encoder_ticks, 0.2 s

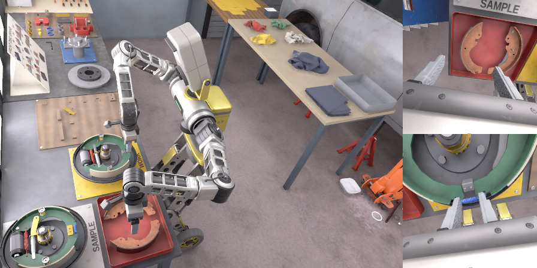R joints 120 4 -113 102 -62 66 85, 345 43 115, 0 0 -100, 2 -100 0, 33. L joints 126 72 -112 86 -80 103 9, 421 454 206, 0 0 -100, -7 -100 0, 90. Torso joints 363. Base. Camera 572 998 1165, -38 -62 -68, -91 36 18
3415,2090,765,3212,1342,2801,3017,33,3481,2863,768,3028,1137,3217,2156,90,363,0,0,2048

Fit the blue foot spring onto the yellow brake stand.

3410,2088,760,3213,1335,2794,3020,23,3481,2863,768,3027,1137,3217,2156,90,363,0,0,2048
